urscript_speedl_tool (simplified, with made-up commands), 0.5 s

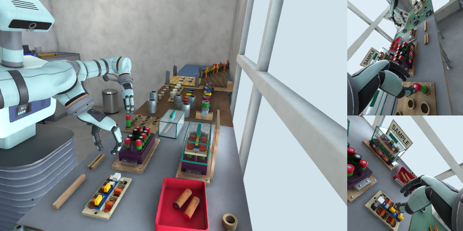R -161 290 456, 0 100 0, 98 0 -20, 26, tips 13 20 105, 20 58 105, 5 58 105. L -187 320 825, 1 100 0, -50 1 87, 25, tips 13 -21 105, 20 -58 106, 5 -59 105. Base. Camera 426, 2 38 92, 100 -5 0

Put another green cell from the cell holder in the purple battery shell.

right: speedl(in_tool([0.000, 0.001, 0.001, 0.00, 0.00, 0.00]), a=5)
right: rq_move(172)
right: set_thumb([0.000, 0.000, 0.000])
right: set_index([0.000, 0.000, 0.000])
right: set_middle([0.000, 0.000, 0.000])
left: speedl(in_tool([-0.002, 0.003, 0.014, -0.01, 0.00, 0.04]), a=5)
left: rq_move(173)
left: set_thumb([0.000, 0.000, 0.000])
left: set_index([0.000, 0.000, 0.000])
left: set_middle([0.000, 0.000, 0.000])
set_base([0.000, 0.000, 0.000])
